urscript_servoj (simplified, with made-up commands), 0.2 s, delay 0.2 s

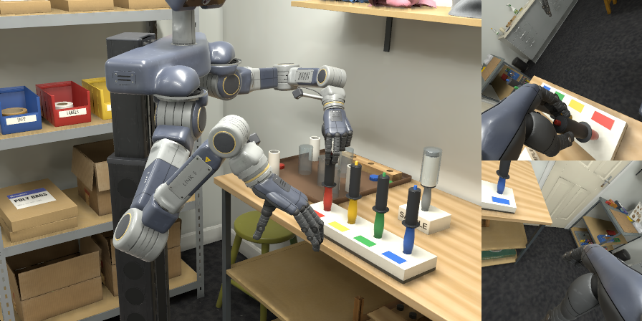R joints 92 53 -46 114 65 -102 -6, 363 -436 217, 0 0 -100, 100 0 0, 96, tips 15 -12 123, 21 106 124, 4 106 125, -13 107 122, -28 104 102. L joints 51 86 -81 105 103 -66 -26, 428 89 205, 1 0 -100, -22 98 0, 23, tips 15 -25 124, 25 -61 126, 6 -65 125, -10 -42 56, -22 -42 51. Torso joints 585. Base. Camera 454 -1413 731, -18 92 -34, 98 19 1
right: servoj([1.6097, 0.9179, -0.7973, 1.9814, 1.1293, -1.7803, -0.0990])
right: rq_move(0)
right: set_thumb([0.015, -0.012, 0.123])
right: set_index([0.021, 0.106, 0.124])
right: set_middle([0.004, 0.106, 0.125])
right: set_ring([-0.013, 0.107, 0.122])
right: set_little([-0.028, 0.104, 0.102])
left: servoj([0.8833, 1.4962, -1.4115, 1.8300, 1.7965, -1.1454, -0.4498])
left: rq_move(194)
left: set_thumb([0.015, -0.025, 0.124])
left: set_index([0.025, -0.061, 0.126])
left: set_middle([0.006, -0.065, 0.125])
left: set_ring([-0.010, -0.042, 0.056])
left: set_little([-0.022, -0.042, 0.051])
set_torso([0.585])
set_base([0.000, 0.000, 0.0000])

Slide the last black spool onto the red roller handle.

right: servoj([1.6115, 0.9148, -0.7989, 1.9820, 1.1274, -1.7791, -0.1013])
left: servoj([0.8796, 1.5348, -1.3813, 1.8231, 1.8367, -1.1640, -0.4410])
left: rq_move(110)
left: set_thumb([0.015, -0.010, 0.124])
left: set_index([0.024, -0.082, 0.126])
left: set_middle([0.007, -0.082, 0.125])
left: set_ring([-0.010, -0.040, 0.061])
left: set_little([-0.021, -0.039, 0.055])
set_torso([0.586])
